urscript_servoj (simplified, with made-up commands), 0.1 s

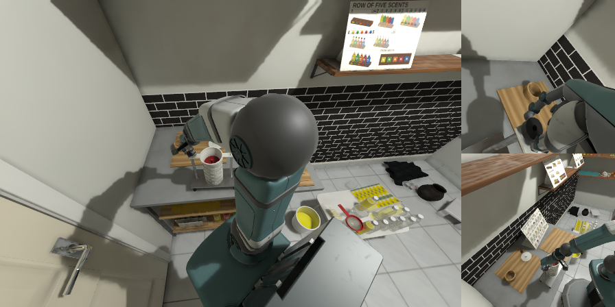R joints 6 -4 133 13 0, 485 -32 1067, 0 0 -100, 99 -11 0, 5, tips 0 32 124, 30 60 125, 6 45 69. Torso joints 649. Base. Head -39 49. Camera 0 123 1598, 51 -42 -75, -63 -77 0
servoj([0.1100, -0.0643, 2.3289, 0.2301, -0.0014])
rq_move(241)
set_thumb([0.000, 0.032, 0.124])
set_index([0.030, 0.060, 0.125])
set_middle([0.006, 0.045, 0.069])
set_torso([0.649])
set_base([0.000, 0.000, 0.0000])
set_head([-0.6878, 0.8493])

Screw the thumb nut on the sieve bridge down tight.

rq_move(255)
set_thumb([0.013, 0.039, 0.122])
set_index([0.022, 0.052, 0.121])
set_base([0.000, 0.000, 0.0001])
